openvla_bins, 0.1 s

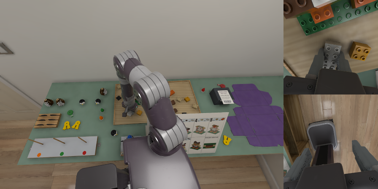R 388 492 430, 0 55 84, 16 83 -54, 94. L -78 122 924, 0 54 84, 89 39 -25, 31. Base. Head 81 57. Camera 868, 0 -55 -84

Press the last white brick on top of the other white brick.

128 128 128 128 128 128 255 128 128 128 128 128 128 56 128 128 128 128 128
